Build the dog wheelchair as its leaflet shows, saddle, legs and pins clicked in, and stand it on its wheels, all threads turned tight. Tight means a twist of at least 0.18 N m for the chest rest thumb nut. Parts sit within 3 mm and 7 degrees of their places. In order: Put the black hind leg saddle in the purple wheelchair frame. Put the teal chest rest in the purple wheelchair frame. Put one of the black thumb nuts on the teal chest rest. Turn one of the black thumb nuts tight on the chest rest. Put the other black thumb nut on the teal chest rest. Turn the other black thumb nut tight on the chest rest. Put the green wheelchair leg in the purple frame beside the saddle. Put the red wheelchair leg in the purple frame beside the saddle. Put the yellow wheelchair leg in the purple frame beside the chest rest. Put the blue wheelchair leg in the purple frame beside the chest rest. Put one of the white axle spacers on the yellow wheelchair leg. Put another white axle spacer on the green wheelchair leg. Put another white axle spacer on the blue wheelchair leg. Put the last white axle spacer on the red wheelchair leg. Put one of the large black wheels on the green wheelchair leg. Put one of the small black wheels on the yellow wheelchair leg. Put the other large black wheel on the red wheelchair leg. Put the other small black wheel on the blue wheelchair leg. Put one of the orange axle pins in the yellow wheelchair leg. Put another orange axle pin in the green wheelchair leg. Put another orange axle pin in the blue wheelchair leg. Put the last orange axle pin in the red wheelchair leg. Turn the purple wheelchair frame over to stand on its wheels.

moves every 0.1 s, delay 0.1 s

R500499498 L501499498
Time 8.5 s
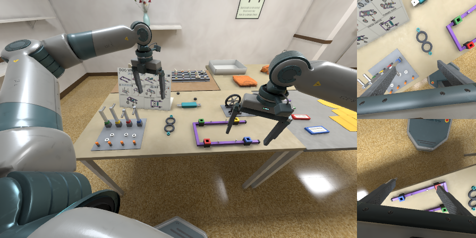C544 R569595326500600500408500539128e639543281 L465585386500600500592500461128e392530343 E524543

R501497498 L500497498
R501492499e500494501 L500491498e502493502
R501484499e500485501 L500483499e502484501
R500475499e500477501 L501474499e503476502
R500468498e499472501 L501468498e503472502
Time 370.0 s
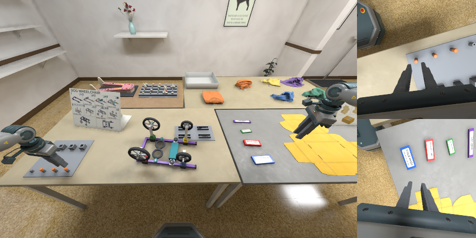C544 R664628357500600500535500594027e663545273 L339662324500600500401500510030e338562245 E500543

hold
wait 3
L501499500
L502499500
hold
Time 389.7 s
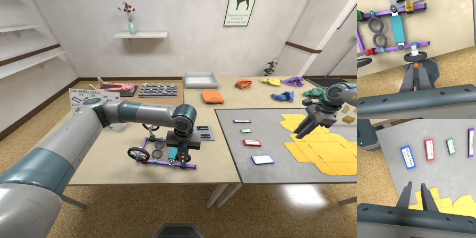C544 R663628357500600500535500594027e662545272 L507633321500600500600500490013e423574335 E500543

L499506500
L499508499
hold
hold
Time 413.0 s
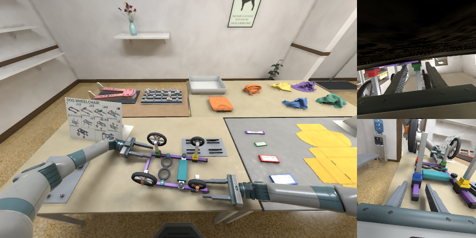C544 R532672303404525510510500599056e654600269 L459670353598519490511500599057e376615288 E500543

R468499502e487521507 L531501495
R470499503e487517510 L530500496
R477499502e489512509 L522500497
R485499501e493507507 L515499497
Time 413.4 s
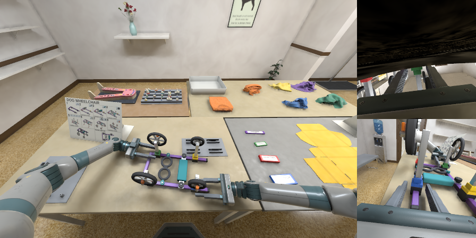C544 R523672303403524510510500600056e651605270 L468671352598519490510500600057e377617288 E500543

L507500498
R497500499 L503499498
hold
hold
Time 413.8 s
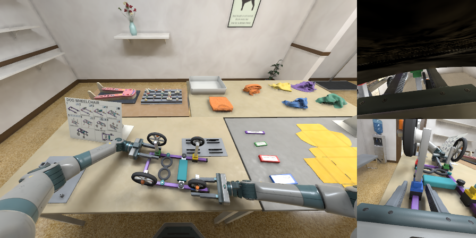C544 R519672304403524510510500600056e649607272 L472671351598519490510499600057e378617288 E500543

hold
R500499500500500500460 L500499499500500500460
R500499499500500500460 L500499499500500500460
R500499499500500500464 L500499499500500500464
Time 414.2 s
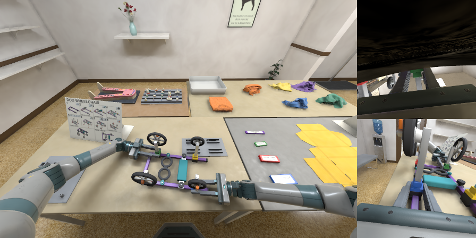C544 R519672304403524510510500599033e649607272 L472671351598519490510500600034e378617288 E500543

hold
R500498499 L500498499
R500494499 L500494499
R500487499 L500487499
R500475499498501500500 L500478499499500500500
R500466498496501501500 L500471499496500501500
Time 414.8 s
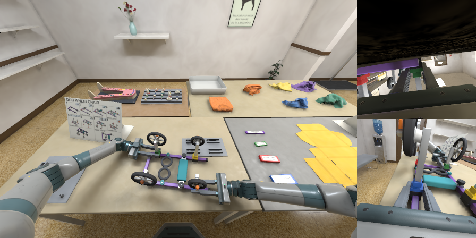C544 R519670303403524510510500600034e649606271 L472669351598519490510500600034e377617287 E500543

R500457498491501501500 L500471497491500501500
R499452497485500502500 L499474495485500502500
R499446498479500503500 L499478493479500502500
R499442499474501504500e508454524 L499480491474500503500
